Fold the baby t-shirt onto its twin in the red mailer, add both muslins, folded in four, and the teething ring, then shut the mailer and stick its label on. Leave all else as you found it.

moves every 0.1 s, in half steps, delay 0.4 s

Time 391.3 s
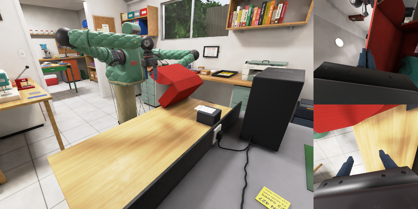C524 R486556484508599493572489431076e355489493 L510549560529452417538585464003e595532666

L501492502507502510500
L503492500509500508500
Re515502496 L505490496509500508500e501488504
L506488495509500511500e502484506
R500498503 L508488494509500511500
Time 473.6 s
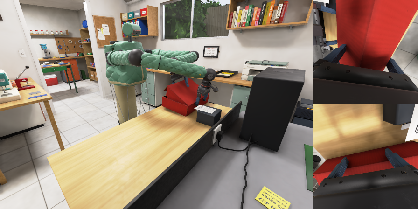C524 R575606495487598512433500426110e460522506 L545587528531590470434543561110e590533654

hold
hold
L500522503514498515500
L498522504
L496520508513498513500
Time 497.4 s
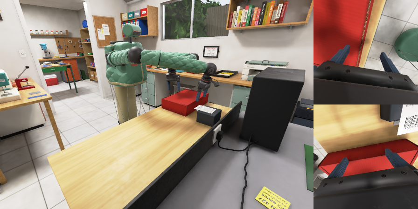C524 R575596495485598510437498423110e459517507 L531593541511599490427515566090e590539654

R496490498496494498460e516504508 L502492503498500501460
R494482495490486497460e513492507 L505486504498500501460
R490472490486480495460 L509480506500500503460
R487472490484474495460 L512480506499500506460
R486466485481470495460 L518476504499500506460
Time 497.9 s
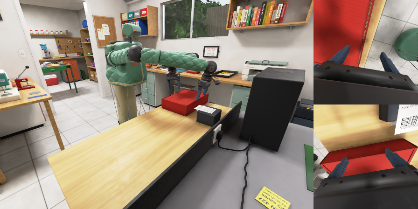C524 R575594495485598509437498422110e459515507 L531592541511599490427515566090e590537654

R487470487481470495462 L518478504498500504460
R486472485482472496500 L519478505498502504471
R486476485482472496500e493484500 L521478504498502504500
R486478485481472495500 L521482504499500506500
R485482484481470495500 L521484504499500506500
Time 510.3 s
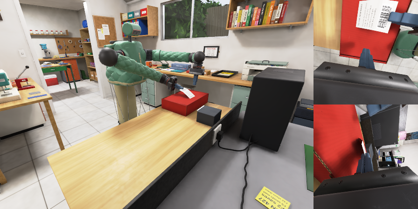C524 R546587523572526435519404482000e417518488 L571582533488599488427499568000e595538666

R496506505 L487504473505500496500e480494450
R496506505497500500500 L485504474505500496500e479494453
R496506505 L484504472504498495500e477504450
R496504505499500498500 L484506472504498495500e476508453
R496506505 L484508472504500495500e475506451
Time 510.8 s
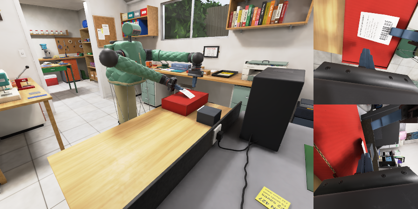C524 R546588523571526435519404482000e418519488 L568583525492599492427499568000e591537656

R496508505499500498500 L485508474504500495500
R498506504 L485508477505500496500
R496510505 L486512478505500496500
R496512505499500498500e512512503 L487518483
R498514507498500497500 L486520485502498496500
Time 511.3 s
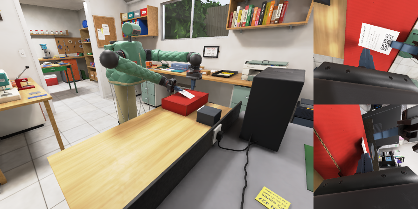C524 R545591524572525435518403483000e418521488 L563586517496600496426500568000e586535646

R499510506 L491520492
R500508503 L494514495502500499500
L496506498
hold
R500496503 L500496503
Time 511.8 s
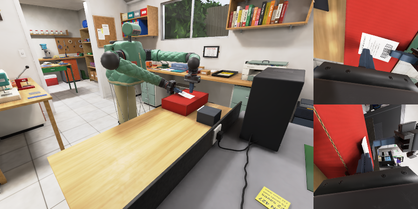C524 R544595524572523435517403484000e419523488 L560591511499600500426500567000e582536638

hold
hold
hold
R501498504
hold
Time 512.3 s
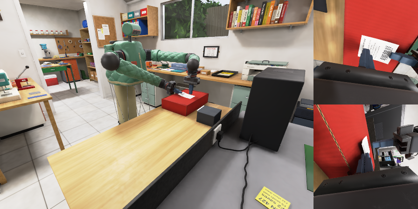C524 R544596524572523435517403484000e420524488 L559592511499600500426499567000e581537636

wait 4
L500500503
L500502503
L500506503
L500508503
L500510503
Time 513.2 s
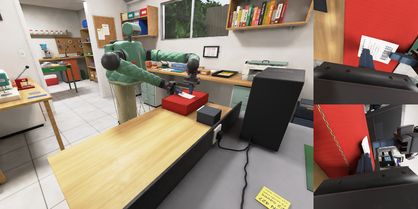C524 R544596524572523435517403484000e420524488 L559592511499600500426499567000e581537636

L500510503
L498512504
L498512504
L500510503
L501508502
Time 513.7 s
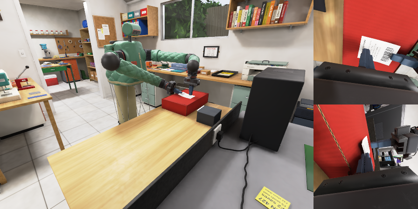C524 R544596524572523435517403484000e420524488 L560595511499600500426499567000e581539636

L498506501e491506484
L498508501
hold
hold
R500494503500500500514 L500506503500500500500
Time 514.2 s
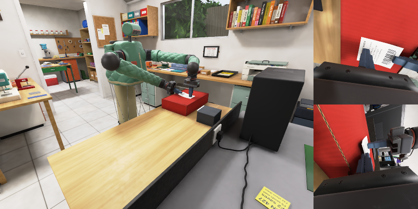C524 R544596524572523435517403484000e420524488 L559598511499600500426499567000e581541636

R500490503
R499486506
R496488508
R493488508
R492492509
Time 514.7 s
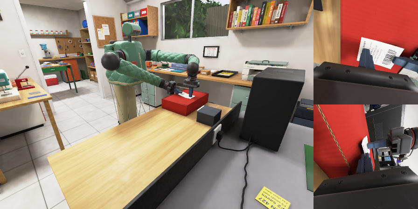C524 R544595524572523434517403484006e420524488 L559598511500600500426499567000e581540636

R490494510
R490496513
R490494513
R490494513e503500500
R489494511e503496500
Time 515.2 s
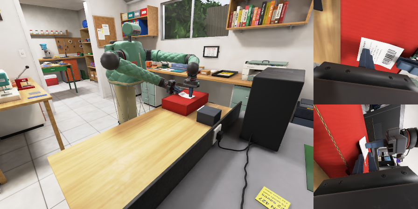C524 R543593526572523434517403484014e419524488 L559598511500600500426500567000e581540636

R490494513
R491492512
R490494513
R490492510
R490492510
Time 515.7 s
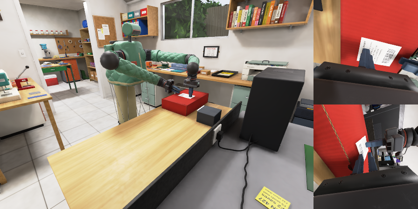C524 R540593528572523435517403484014e419523488 L559598511500600500426499567000e581540636

R490490510
R490492510
R489492509
R489490509
R489490509
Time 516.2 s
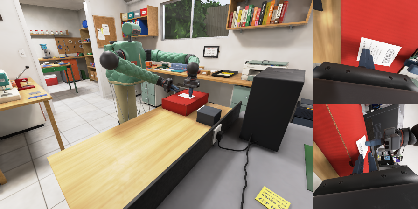C524 R538591530572523434517403484014e418523488 L559598511500600500426499567000e581540636

R490490510
R490490510e500498500
R489488509e501492502
R490490507e501496502
R494492505
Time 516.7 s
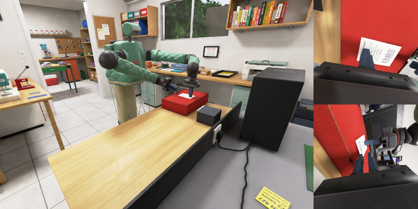C524 R535589532572523434517403484014e417522487 L559598511500600500426499567000e581540636

hold
hold
hold
R489490509498500501540
R477484513501500502540
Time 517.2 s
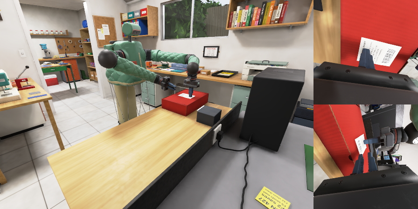C524 R533588534572523434517403484014e416521487 L559598511500600500426500567000e581540636

R464476512504500505540
R456470508505500506525
R457470500506500508500e451476492
R463470491508500507500e448472494
R463470481509500508500
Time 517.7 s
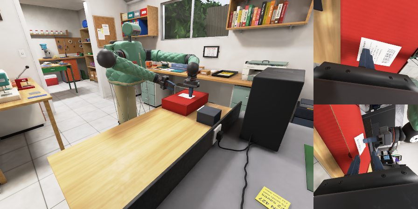C524 R529586535572524435518403484046e414520487 L559598511500600500426499567000e581540636

R462472476509500511500
R460472470509500511500
R461472469507500510500e423480498
R467478470506500508500e432484499
R477484477504500505500e454490502
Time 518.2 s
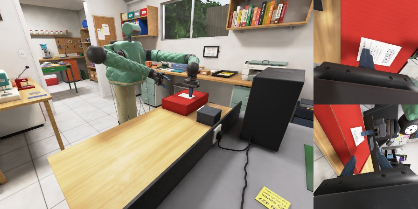C524 R518579532570534437525406477060e400513485 L559598511500600500426500567000e581540636

R487492490502500503500
hold
hold
hold
L498498504
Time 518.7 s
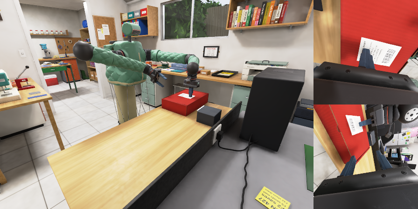C524 R510574525567542439531409472060e382508485 L559598511500600500426500567000e581540636

L496492505
R500496503 L493486508
L489484511
L482488519
L475494524
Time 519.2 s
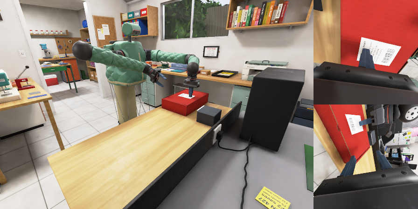C524 R510574525567542439532409472060e380508485 L559598511500600500426499567000e581540636

L474498525
L477500523
L485504517
L490508510
L496506505
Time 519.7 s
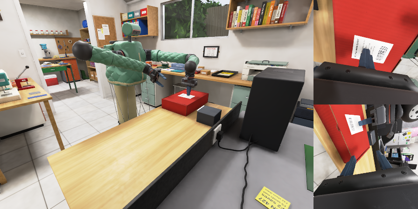C524 R510573525567542439532409472060e380508485 L555596514500600500426500567000e582540638

hold
hold
hold
hold
L500498503
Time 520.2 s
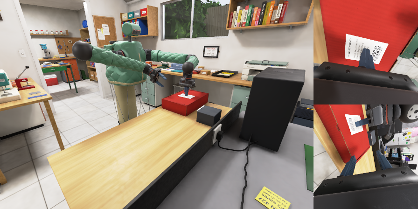C524 R510573525567542439532409472060e380508485 L552598517499600500426499567000e583541640

L500500503
L500504503
L500504503e493502488
L500506503e493502488
L500508503e494510492
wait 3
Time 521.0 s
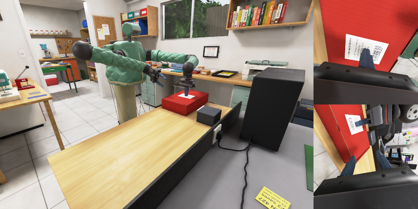C524 R510573525567542439532409472060e380508485 L552598517499600500426499567000e583541640

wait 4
L498500504
L498492504
L493486508
L488484514
L480488520
L475494524
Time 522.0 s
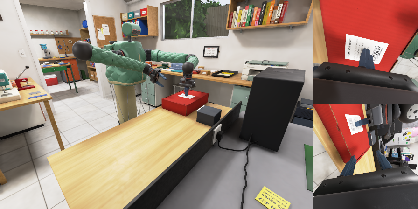C524 R510574525567542439532409472060e380508485 L552599517500600500426500567000e583540640

L475498524
L480500523
L485504517
L490508510
hold
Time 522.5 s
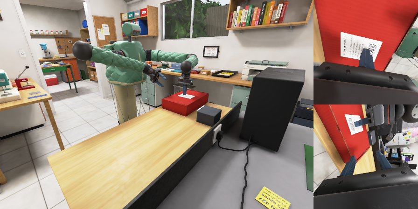C524 R510573525567542439532409472060e380508485 L549596520500600500426500567000e584540642

L498500504
L500498503
hold
hold
L500498503
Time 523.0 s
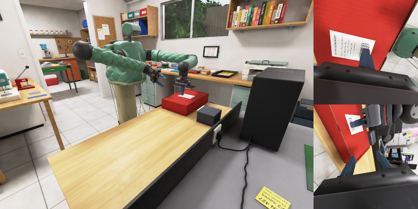C524 R510573525567542439532409472060e380508485 L545598523499600500426499567000e585541644

L500500503
L500502503
L500504503
hold
L500506503
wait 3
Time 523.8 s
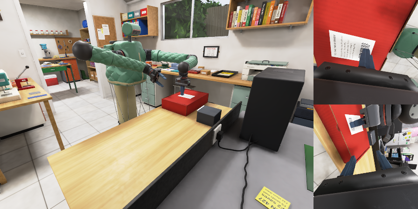C524 R510573525567542439532409472060e380508485 L545599523500600500426500567000e585542644

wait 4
L500490503500500500540
L500472503500500500540e497488492
L500448503500500500540e498474494
L502432509500500500540
L507428520500500500535
L514430532
L522434546
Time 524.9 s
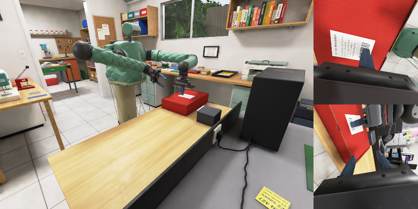C524 R510574525567542439532409472060e380508485 L545597523500600500426499567004e585540644

L528442557
L532446561e521480547
L530456563e520484550
L530466563e520492553
L531476560e518498549
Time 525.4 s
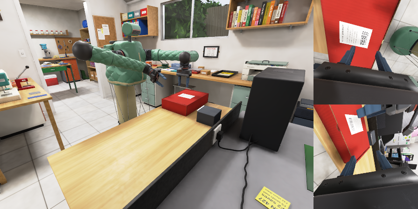C524 R510573525567542439532409472060e380508485 L548580529500600500426500567060e588532649

L533480560e516498551
L533482560e516498553
L536484563
L535484566
L539488571
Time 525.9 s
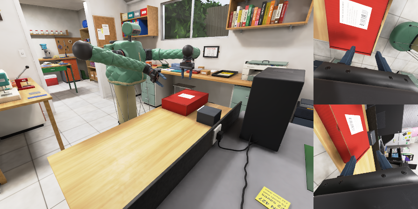C524 R510573525567542439532409472060e380507485 L556570545500600500426500567060e595527665

L539490571
L533494560
L524498545e505500536
L513498523e502498516
Le500502500
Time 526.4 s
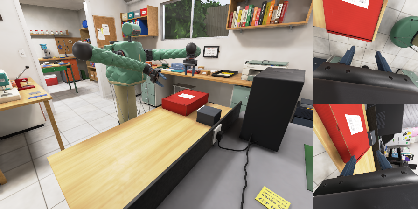C524 R510573525567542439532409472060e380508485 L566566561500600500426500567060e599526682

hold
hold
hold
hold
hold
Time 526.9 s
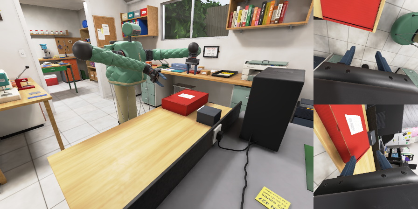C524 R510573525567542439532409472060e380508485 L572566570500600500426499567060e601526692

hold
hold
hold
hold
hold
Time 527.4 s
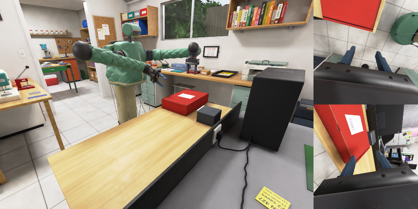C524 R510573525567542439532409472060e380508485 L572566570500600500426499567060e601526692

hold
hold
hold
hold
hold
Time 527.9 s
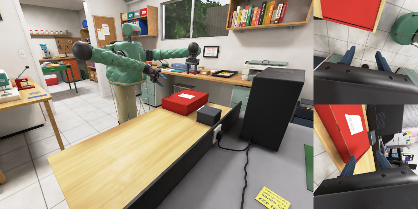C524 R510573525567542439532409472060e380508485 L572566570500600500426499567060e601526692

done
